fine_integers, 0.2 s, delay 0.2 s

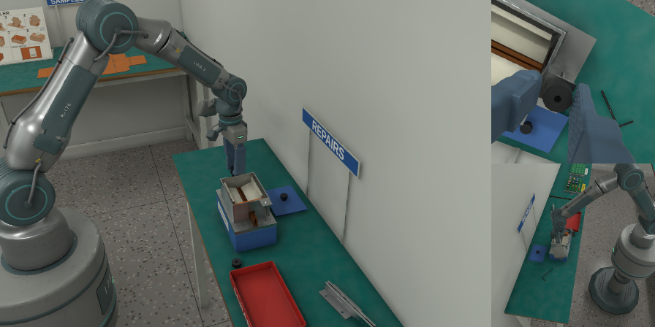R 526 277 154, -1 -1 -100, -34 94 0, 31. Base. Camera 438 -901 898, 9 84 -53, 99 -13 -3
52603,27749,15433,5445,-30873,95,3056,0,0,0

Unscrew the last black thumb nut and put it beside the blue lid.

53863,27572,15431,-8437,-30215,35,3056,0,1,0
